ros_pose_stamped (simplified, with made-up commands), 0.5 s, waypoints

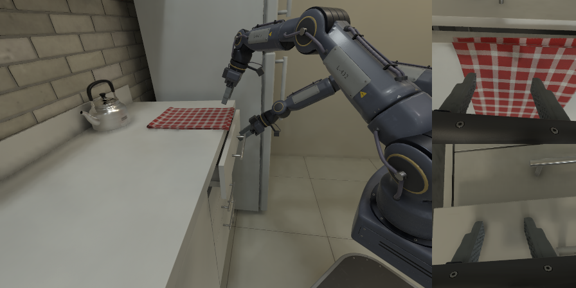R 735 58 7, 57 57 -59, -71 70 0, 51. L 711 151 222, 29 26 -92, -66 75 0, 70. Camera 21 639 477, 75 -45 -48, -55 -83 -8
right_pose: {position: {x: 0.7354, y: 0.0580, z: 0.0072}, orientation: {x: -0.343, y: 0.824, z: 0.174, w: 0.416}}
right_gripper: {position: 0.0505}
left_pose: {position: {x: 0.7114, y: 0.1508, z: 0.2218}, orientation: {x: -0.348, y: 0.917, z: 0.070, w: 0.182}}
left_gripper: {position: 0.0696}

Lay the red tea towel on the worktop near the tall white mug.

right_pose: {position: {x: 0.7654, y: 0.0882, z: 0.0093}, orientation: {x: -0.338, y: 0.821, z: 0.175, w: 0.426}}
left_pose: {position: {x: 0.7424, y: 0.2509, z: 0.2095}, orientation: {x: -0.336, y: 0.915, z: 0.079, w: 0.211}}
left_gripper: {position: 0.0840}
